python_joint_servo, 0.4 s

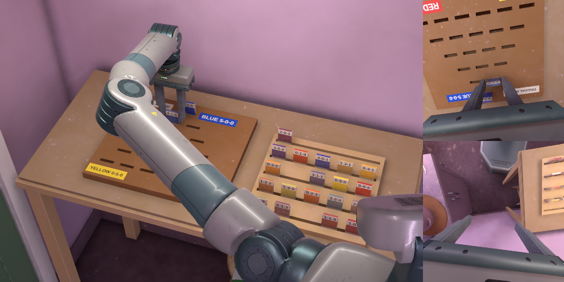R joints 103 11 -85 70 -81 102 -120, 681 -21 241, 0 0 -100, 0 100 0, 128. L joints -33 104 12 67 110 -75 -4, 459 800 69, 0 0 -100, -28 96 0, 46. Torso joints 636. Base. Camera -500 -86 1316, 54 43 -72, 59 -81 -3
right.servo_j([1.796, 0.199, -1.477, 1.222, -1.408, 1.774, -2.092])
right.gripper.move(0.128)
left.servo_j([-0.578, 1.815, 0.213, 1.163, 1.917, -1.311, -0.068])
left.gripper.move(0.046)
torso.move(0.636)
base.move(0.000, 0.000, 0.000)

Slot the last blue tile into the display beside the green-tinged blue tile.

left.servo_j([-0.408, 1.827, 0.175, 1.297, 1.864, -1.403, 0.064])
